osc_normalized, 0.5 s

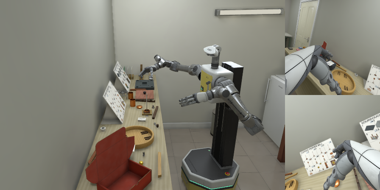R 606 -269 285, 46 73 -50, 84 -54 -2, 94, tips 9 -10 133, 22 112 135, 5 89 132, -12 96 132. L 479 433 309, 70 -51 -50, -69 -67 -28, 104, tips 9 10 133, 25 -112 135, 6 -113 135, -11 -113 131. Base. Camera 1037 1835 948, -17 -91 -37, -98 19 -2

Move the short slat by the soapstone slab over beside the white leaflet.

[0.000, 0.000, 0.000, 0.000, 0.000, 0.000, -0.42, 0.000, 0.000, 0.000, -0.012, 0.000, -0.007, 0.011, -0.117, -0.239, 0.009, -0.161, -0.323, 0.000, 0.000, 0.000, 0.000, 0.000, 0.000, -1.00, 0.000, 0.000, 0.000, 0.000, 0.000, 0.000, 0.000, 0.000, 0.000, 0.000, 0.000, 0.000, 0.000, 0.000, 0.000]
